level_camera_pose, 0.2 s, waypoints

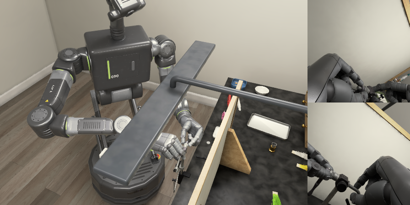R 90 700 592, 60 77 -24, 68 -64 -36, 0, tips 15 36 125, 16 59 126, 7 44 75, -10 40 66, -22 39 59. L 124 697 660, -43 3 -90, -90 0 43, 3, tips 15 -34 125, 15 -60 127, 6 -43 74, -10 -40 66, -22 -39 59. Camera 1597, 0 61 79, 100 0 0
R523675398560577476568436464000t500500500i500500500m500500500r500500500l500500500 L531674415457503410410500543003t500500500i500500500m500500500r500500500l500500500

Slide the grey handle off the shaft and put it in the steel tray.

R522675398560577476568436464000t500508498i501490498m500500498r500500499l501500499 L531674415457504410410501543000t502485495i503516494m500500497r500500497l501500497
